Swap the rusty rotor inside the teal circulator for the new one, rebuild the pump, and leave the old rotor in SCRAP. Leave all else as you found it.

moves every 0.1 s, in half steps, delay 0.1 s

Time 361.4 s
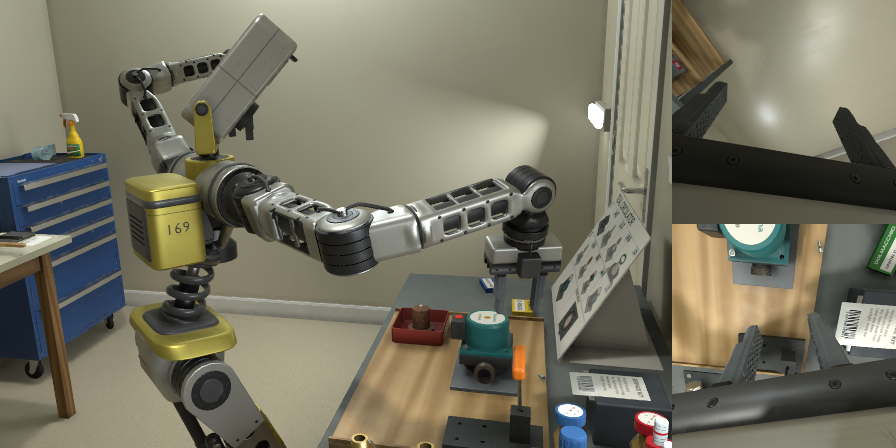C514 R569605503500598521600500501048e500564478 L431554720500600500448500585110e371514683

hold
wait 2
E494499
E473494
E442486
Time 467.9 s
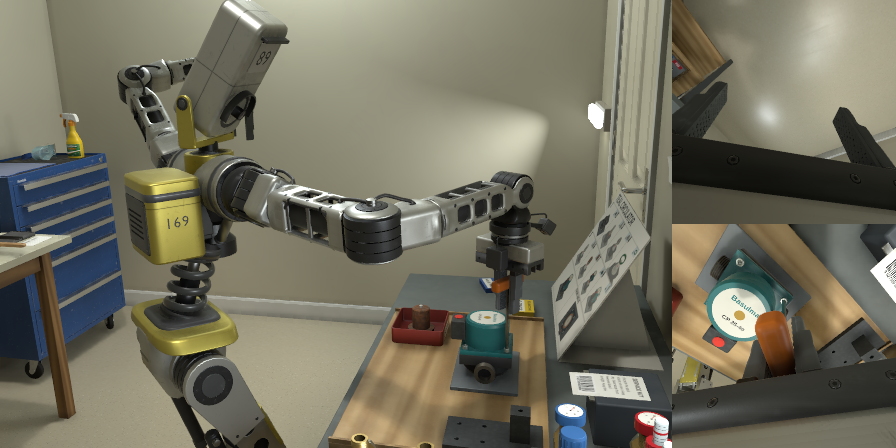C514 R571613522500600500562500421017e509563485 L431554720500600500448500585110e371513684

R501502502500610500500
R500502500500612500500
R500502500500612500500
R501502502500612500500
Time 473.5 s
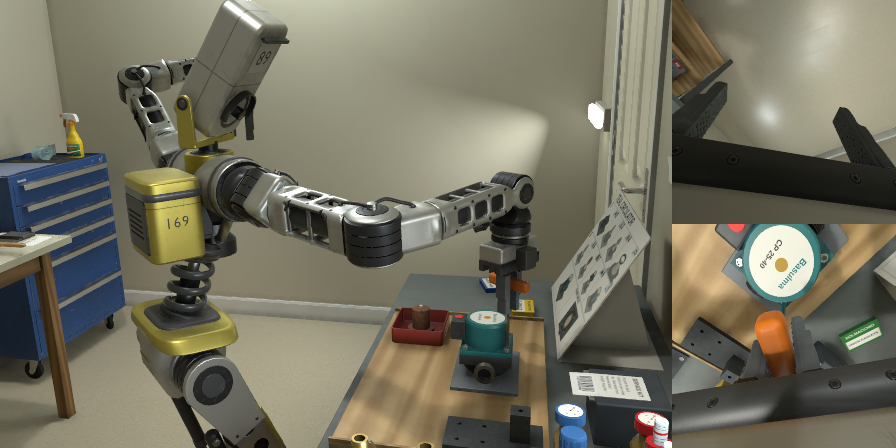C514 R571613522500600500584500554017e510565485 L431554720500600500448500585110e371513684

R500502500500606500500
R500502500500606500500
R500502500500606500500e501494497
R500502500500606500500
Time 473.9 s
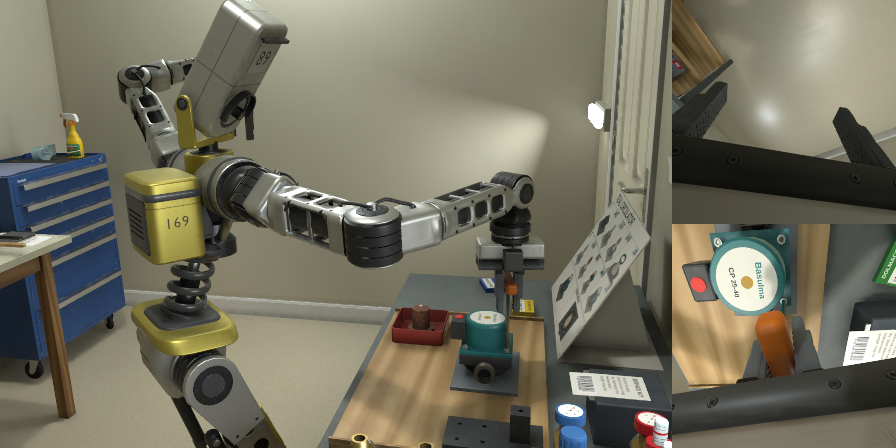C514 R571613522500600500598500480017e510565485 L431554720500600500448500585110e371513684

R500502500499606498500
R500502500499606498500
R500502500500606500500
R500502500500606500500
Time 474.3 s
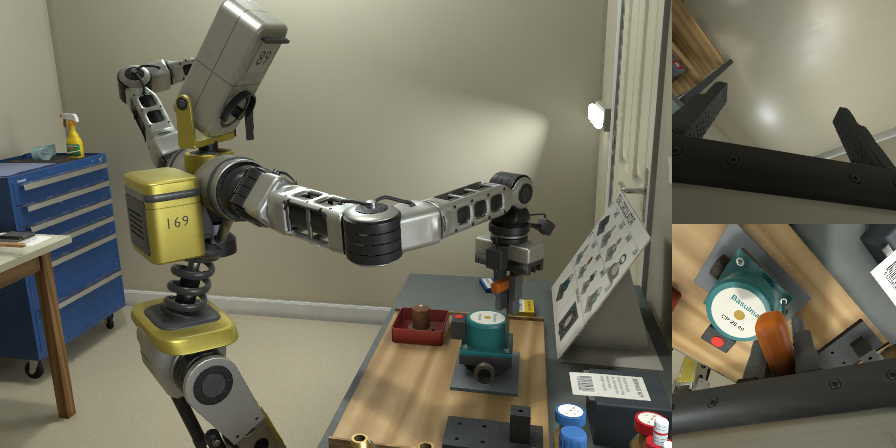C514 R571613522500600500555500417017e509564485 L431554720500600500448500585110e371512684

R500502500500606500500
R501502502500606500500
R501502502500606500500
R501502502500606500500
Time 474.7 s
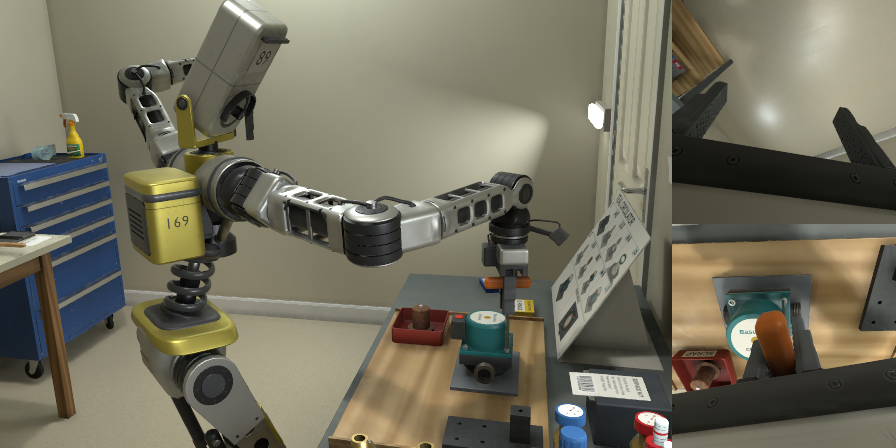C514 R571613523500600500481500402017e509564485 L431554720500600500448500585110e371512684

R501502502500606500500
R501502502500606500500
R500502500500606500500
R502502499500606500500
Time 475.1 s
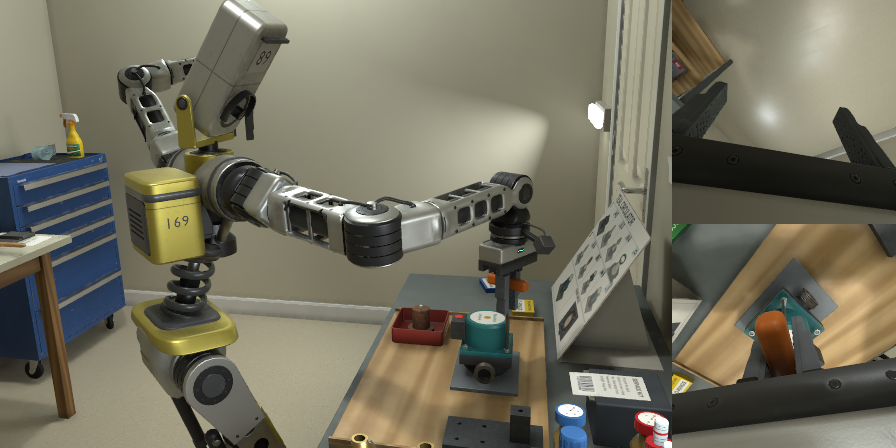C514 R571613523500600500417500444017e510564485 L431554720500600500448500585110e371512684

R502502499500606500500
R502502499500606500500
R502502499500606500500
R502502499498598501500
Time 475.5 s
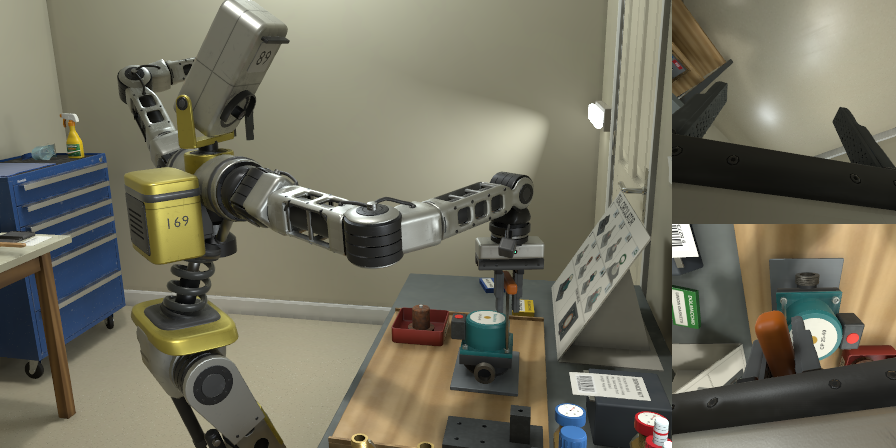C514 R571613523500600500402500518017e510565485 L431554720500600500448500585110e371512684

R502502499498564501500
R500502500
hold
hold
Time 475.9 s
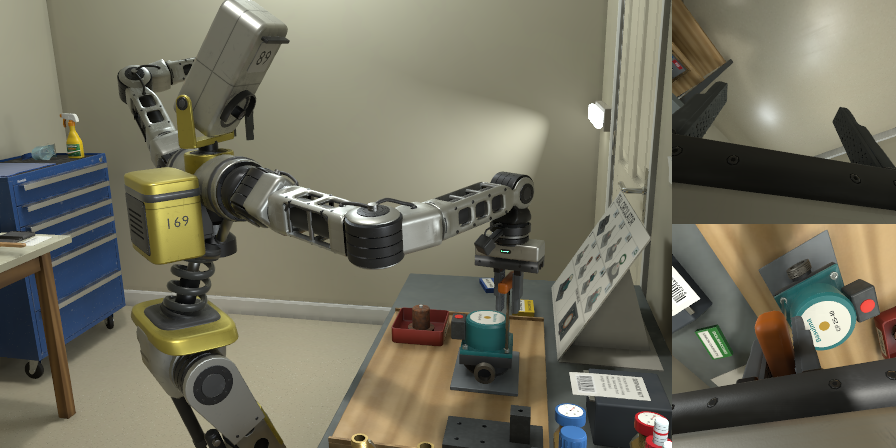C514 R571613523500600500415500552017e510565486 L431554720500600500448500585110e371512684

R500502500500522500500
R502502499500540500500
R502502499500532500500
hold
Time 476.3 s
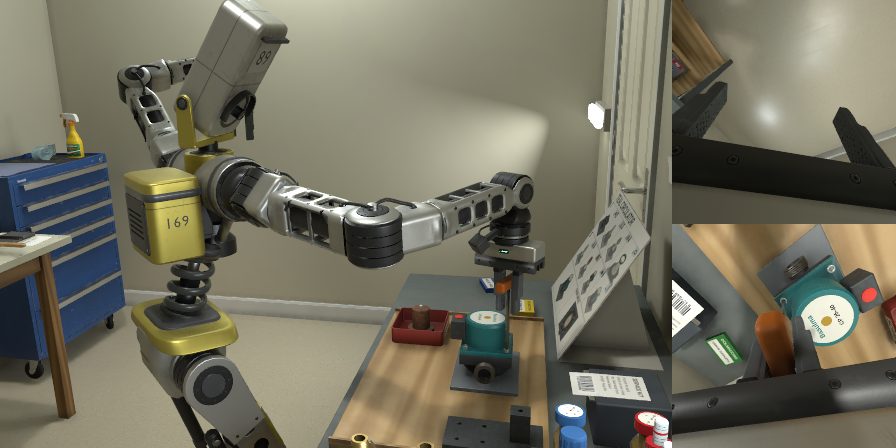C514 R571613523500600500422500563017e510565486 L431554720500600500448500585110e371512684

hold
R500502500500488500500
R500500500500474500500
R500494500500478500500
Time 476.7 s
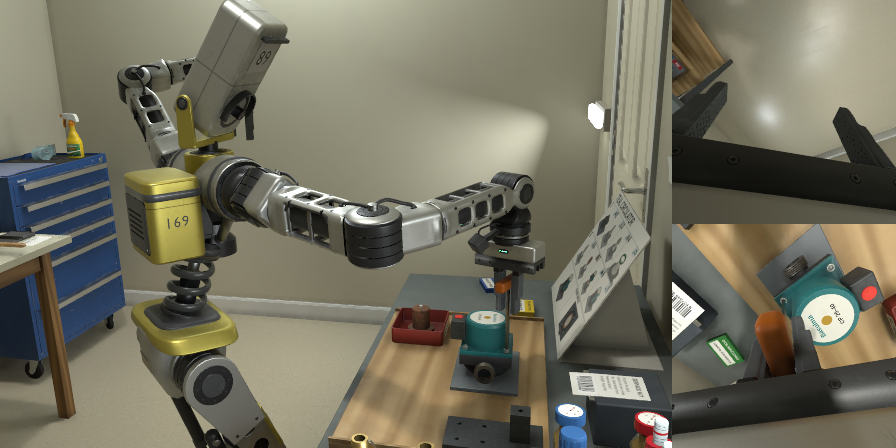C514 R571613523500600500424500565017e510565486 L431554720500600500448500585110e371512684

R500488500500486500500
R500488500500466500500
R500494500500440500500
R500498500500426500500
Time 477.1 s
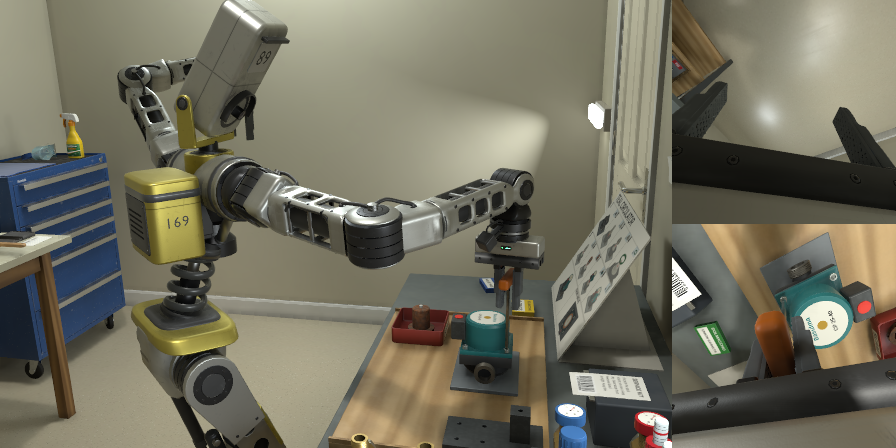C514 R571611523500600500410500543017e510565486 L431554720500600500448500585110e371512684

R500500500500422500500
R498500501500422500500
R498502501500424500500
R500508500500438500500
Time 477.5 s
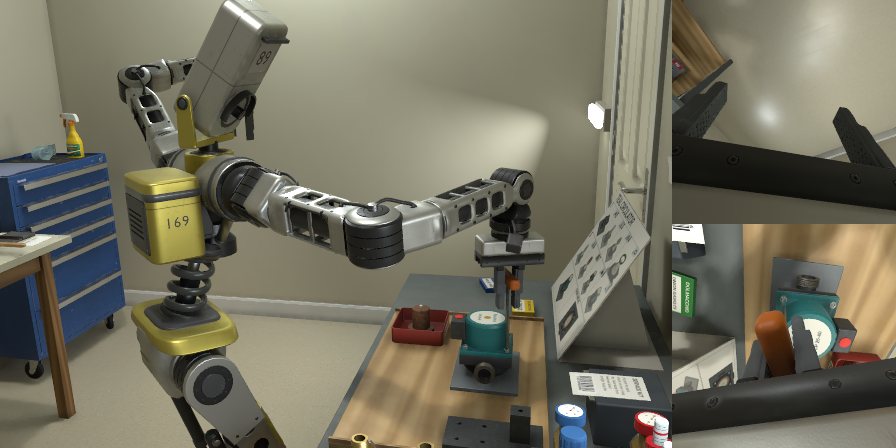C514 R571611523500600500401500488017e510565486 L431554720500600500448500585110e371512684

R500514500500456500500
R500510500500476500500
hold
hold
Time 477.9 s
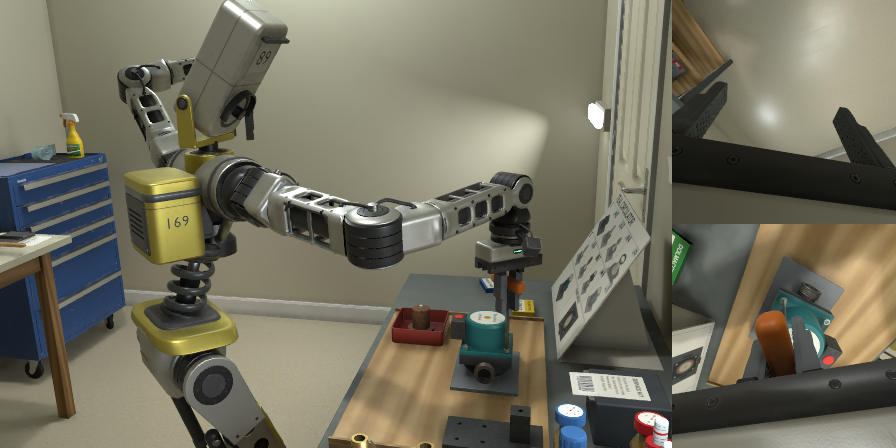C514 R571613523500600500408500461017e510565486 L431554720500600500448500585110e371512684

R500502500500534500500
R500502500500568500500
R502502499500584500500
R502502499500582500500
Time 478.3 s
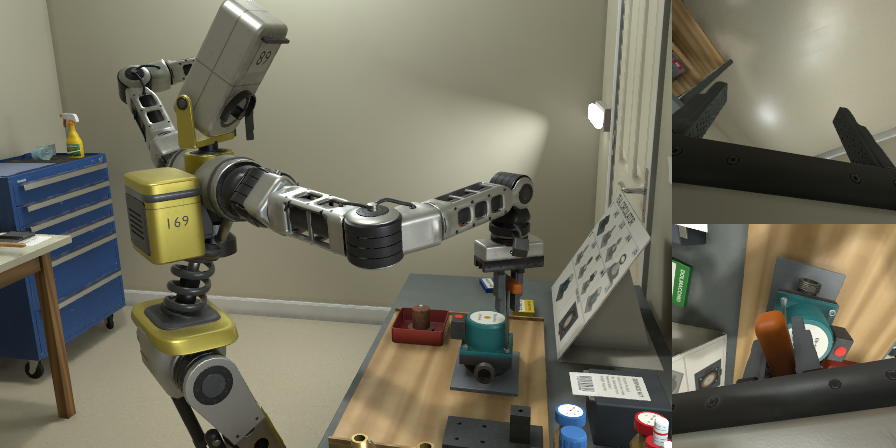C514 R571613523500600500400500490017e510565485 L431554720500600500448500585110e371512684

R500502500500554500500
hold
hold
hold
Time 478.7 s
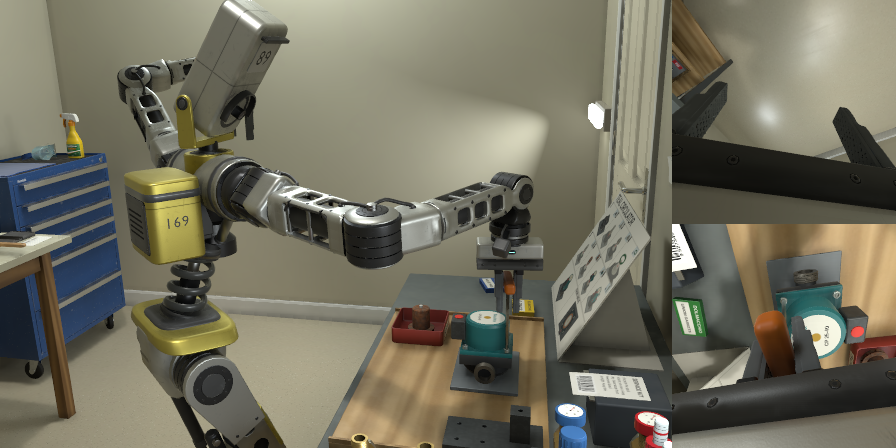C514 R571613523500600501402500519017e510565485 L431554720500600500448500585110e371512684

R501502502498486501500
R500500500498472501500
R500492500500476500500
R500482500500484500500
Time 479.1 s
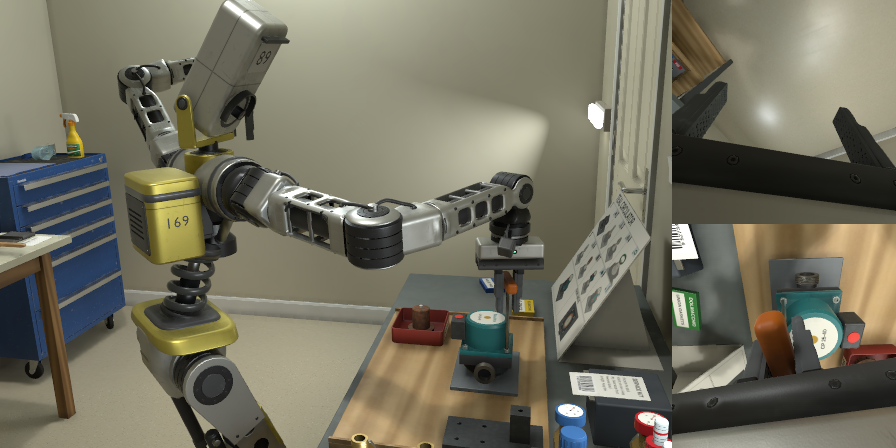C514 R571613523500600500400500507017e510565486 L431554720500600500448500585110e371512684

R498470496500466500500
R497464488500438500500
R495466463500414500500
R491474439500400500500
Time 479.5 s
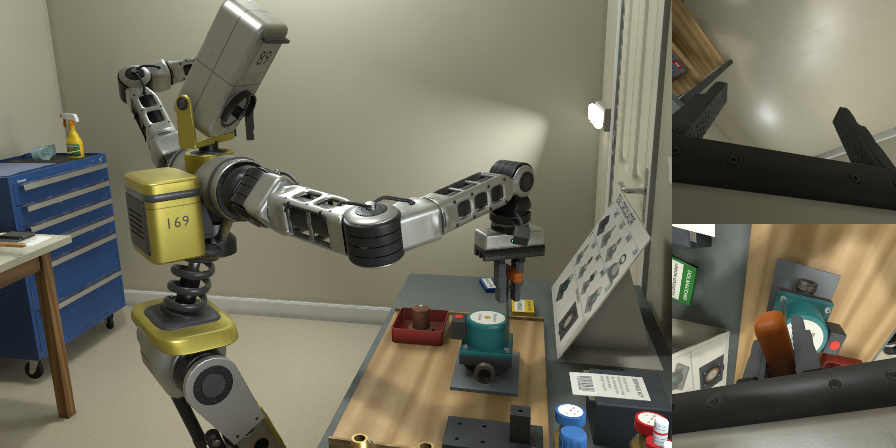C514 R571607521500600500403500474017e510564485 L431554720500600500448500585110e371512684

R487486423500394500500
R485496419500394500500
R487500419500392500500
R487500419500392500500
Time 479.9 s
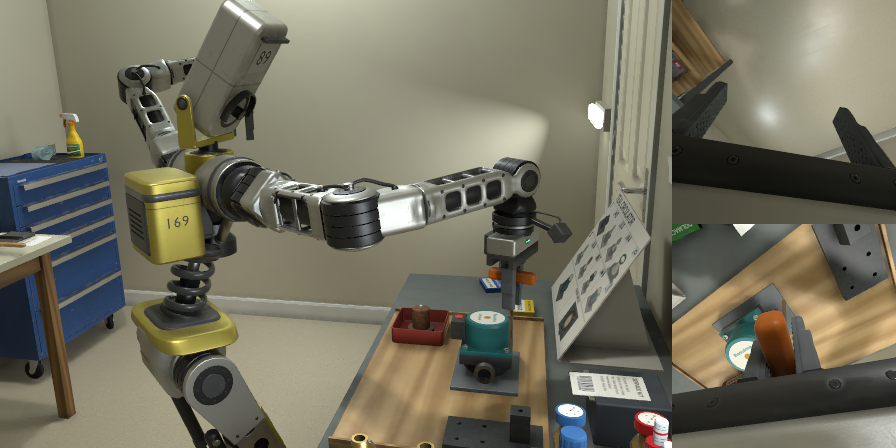C514 R568604505500600500448500415017e502556480 L431554720500600500448500585110e371512684

R486500417500392500500e465472485
R486498417500392500500
R489498418500392500500
R488504420500392500500
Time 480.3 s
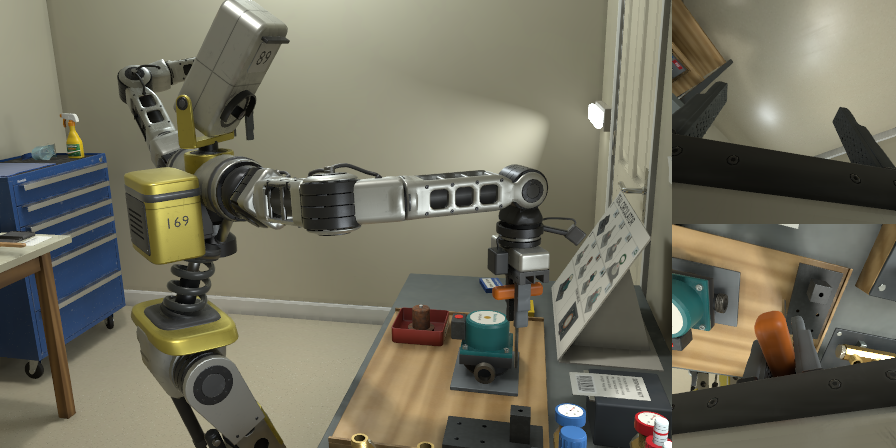C514 R565604487500600500524500403017e494549476 L431554720500600500448500585110e371512684

R491520432500390500500
R493534449500394500500
R496534471498408501500
R499528492500428500500
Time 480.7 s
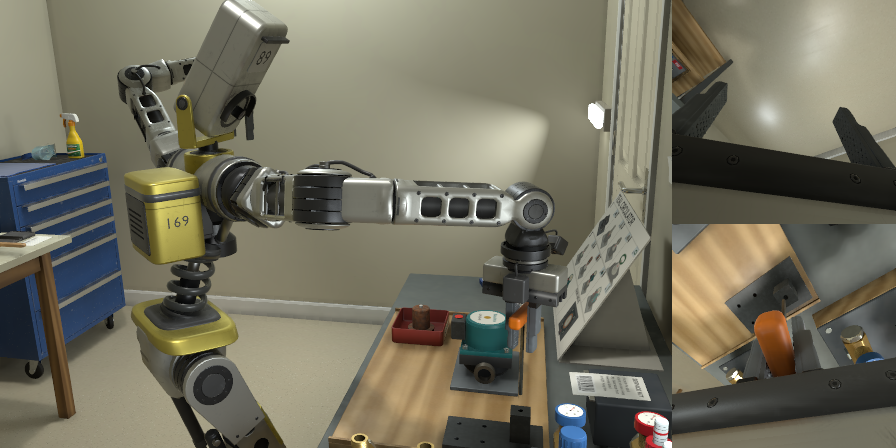C514 R563609474500600500585500447017e491547476 L431554720500600500448500585110e371512684

R500522500500460500500
R500518500500486500500
R500518500
R501518502
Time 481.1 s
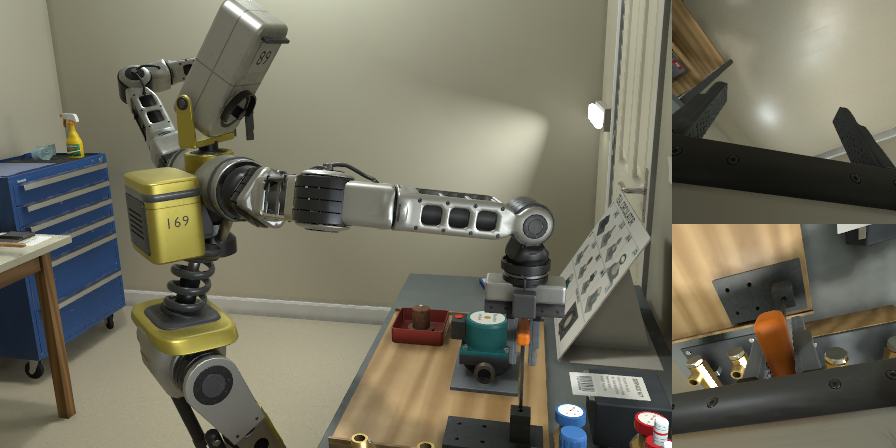C514 R563614473500600500595500470017e492548476 L431554720500600500448500585110e371512684

R500512500
hold
hold
hold
R500520500e500516500 Le505510496
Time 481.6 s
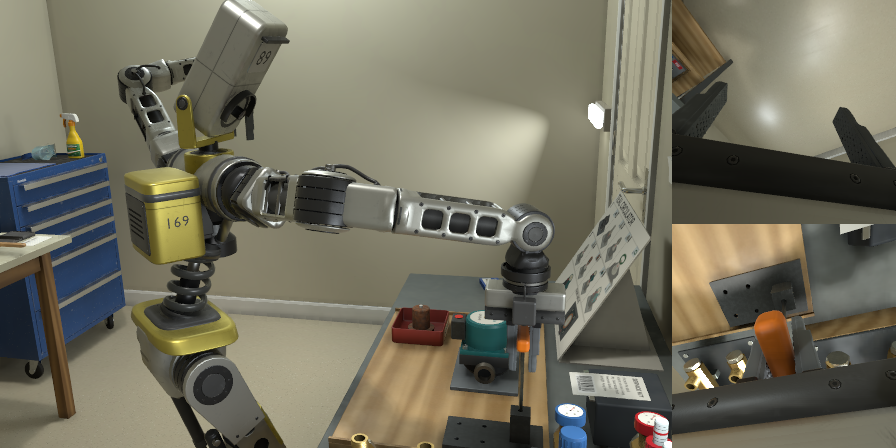C514 R563616473500600500595500470017e492548476 L431554720500600500448500585110e371512684

R500540500
R501546502
R500536500
R498526501
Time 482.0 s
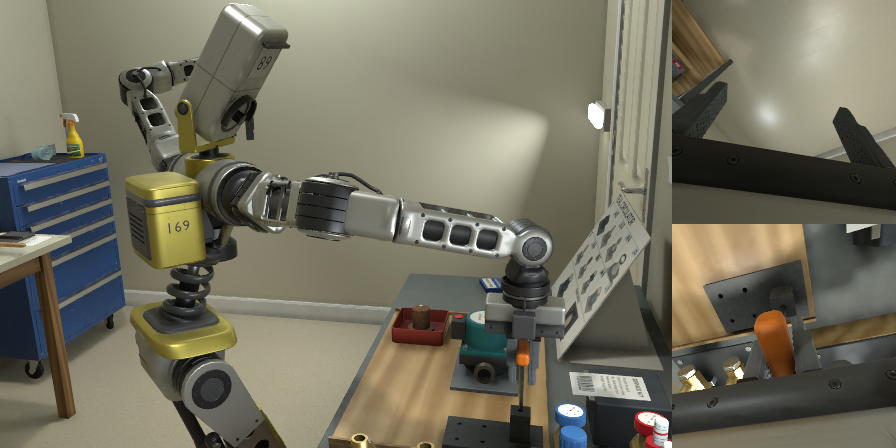C514 R563622473500600500595500470017e493551476 L431554720500600500448500585110e371514683

R500516500
hold
hold
hold
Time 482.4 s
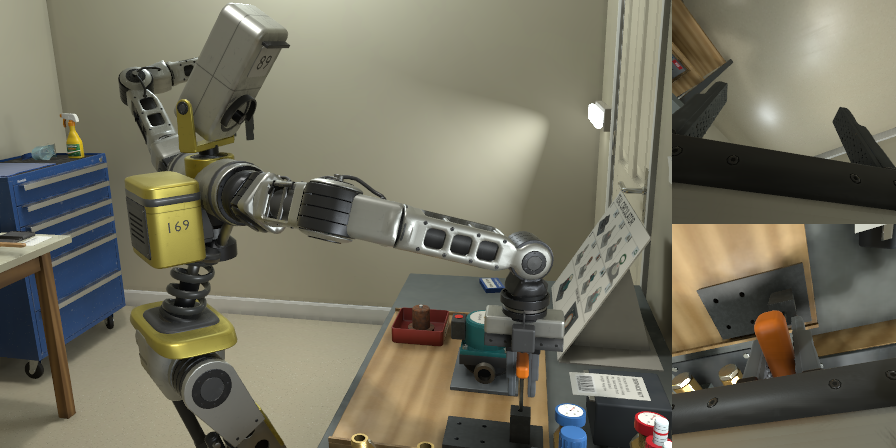C514 R563626474500600500595500470017e494552476 L431554720500600500448500585110e371514683

R500500500500500500540
R500500500500500500540
R500500500500500500540
R500500500500500500513
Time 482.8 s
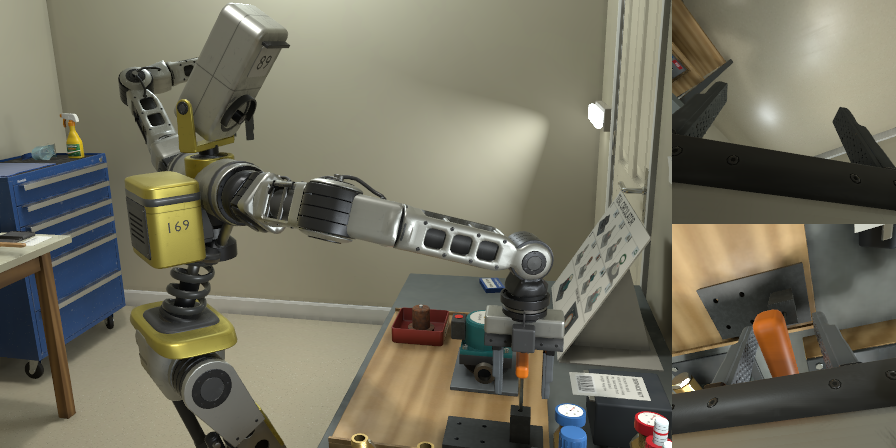C514 R563626474500600500595500470057e494552476 L431554720500600500448500585110e371514683

hold
hold
R500482500
R500448500
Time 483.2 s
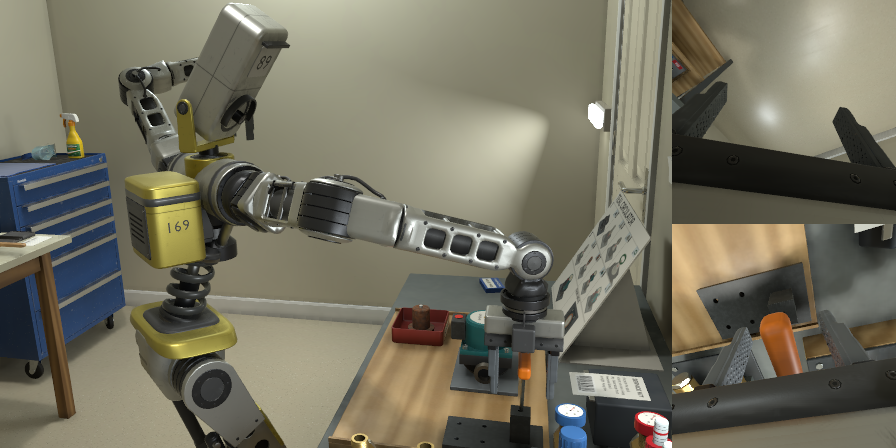C514 R563626474500600500595500470070e494552476 L431554720500600500448500585110e371514683

R500416500
R498400501
R486398502
R462404503e461472491
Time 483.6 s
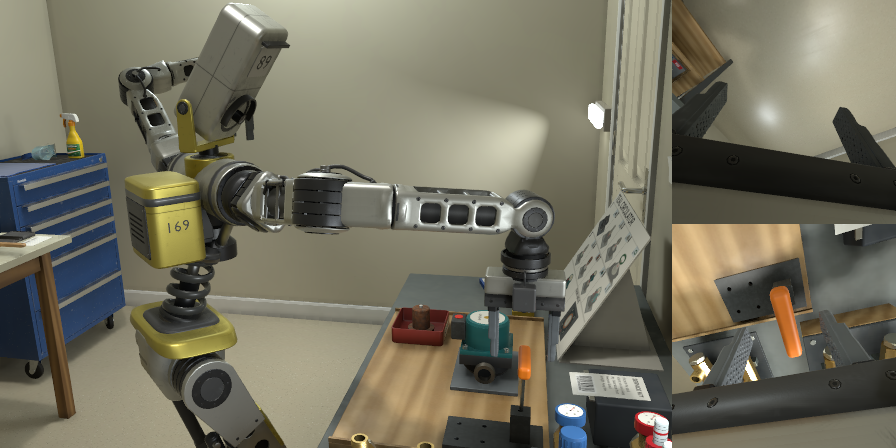C514 R563608474500600500595500470070e491549476 L431554720500600500448500585110e371514683

R435424506e434462487
R410450508e409458487
R395470510
R394478511
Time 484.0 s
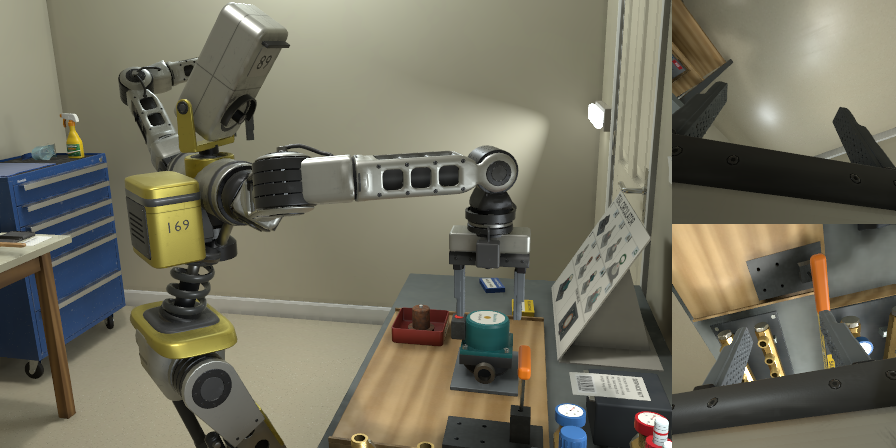C514 R548594475500600499595499470070e478541473 L431554720500600500448500585110e371514683

R406482510
R429488507
R459494505
R484498503
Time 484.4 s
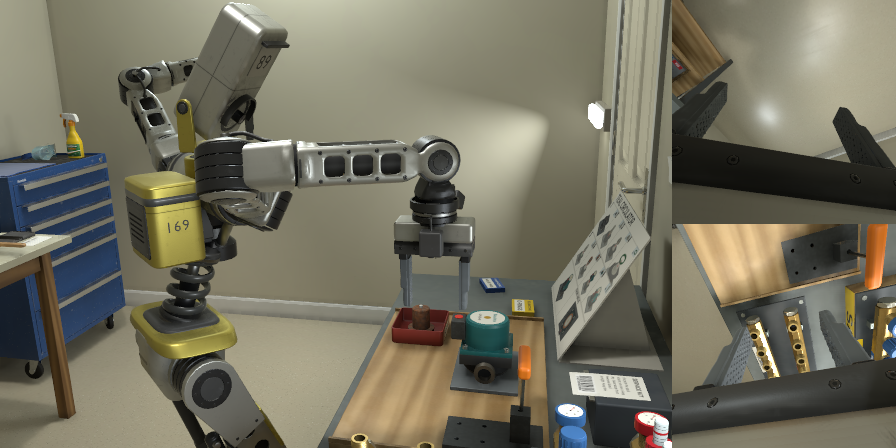C514 R531590477500600500595499470070e459536473 L431554720500600500448500585110e371514683

R496500502
hold
hold
hold
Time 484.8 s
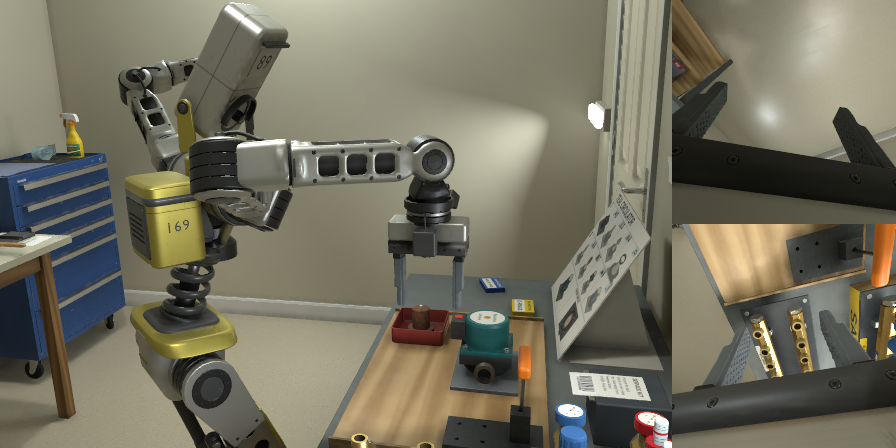C514 R529590477500600500595500470070e457535474 L431554720500600500448500585110e371514683

hold
hold
hold
hold
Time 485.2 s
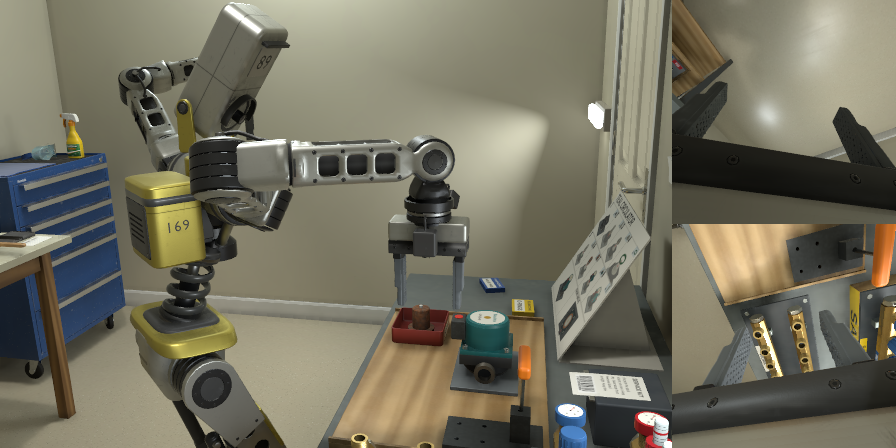C514 R529590477500600500595500470070e457535474 L431554720500600500448500585110e371514683

done
